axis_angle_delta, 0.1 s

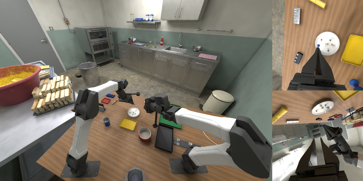R 376 -85 989, 77 47 -43, -48 87 9, 18. L 467 12 941, 13 -34 -93, -91 33 -25, 2. Camera -74 -2 1508, 79 -2 -62, -2 -100 0

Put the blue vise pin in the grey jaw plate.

right position: 2.9 1.8 0.8; rotation: -0.65 -0.31 0.69 1.7
left position: 0.9 -1.3 1.8; rotation: -0.79 0.22 -0.57 17.3; gripper: 0.0
